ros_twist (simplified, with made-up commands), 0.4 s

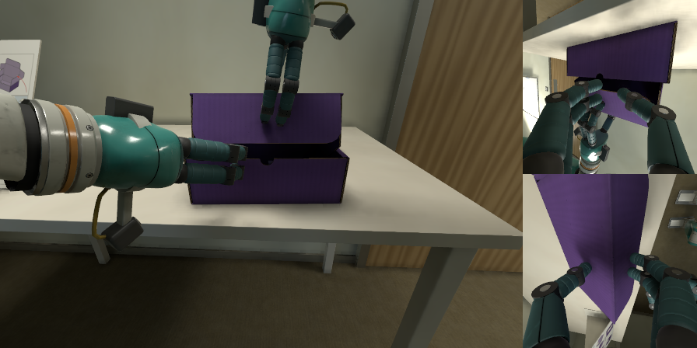R 550 -17 155, 16 15 -97, -99 -2 -17, 52, tips 0 -35 145, 12 36 146, -12 33 146. L 460 51 103, 79 -52 -32, 55 83 0, 21, tips 0 19 145, 12 -19 147, -12 -18 146. Base. Head 0 24. Camera 192 0 199, 91 0 -41, 0 -100 0

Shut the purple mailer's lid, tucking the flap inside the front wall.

right_twist: {linear: {x: 0.002, y: 0.000, z: -0.013}, angular: {x: 0.01, y: -0.21, z: 0.00}}
right_gripper: {position: 0.034}
right_thumb: {thumb_x: 0.000, thumb_y: 0.003, thumb_z: 0.000}
right_index: {index_x: 0.000, index_y: 0.000, index_z: 0.000}
right_middle: {middle_x: 0.000, middle_y: -0.002, middle_z: -0.001}
left_twist: {linear: {x: 0.015, y: -0.025, z: -0.001}, angular: {x: 0.00, y: 0.01, z: 0.00}}
left_gripper: {position: 0.021}
left_thumb: {thumb_x: 0.000, thumb_y: 0.000, thumb_z: 0.000}
left_index: {index_x: 0.000, index_y: 0.000, index_z: 0.000}
left_middle: {middle_x: 0.000, middle_y: 0.000, middle_z: 0.000}
cmd_vel: {linear: {x: 0.000, y: 0.000}, angular: {z: 0.000}}
head: {pan: 0.00, tilt: 0.00}
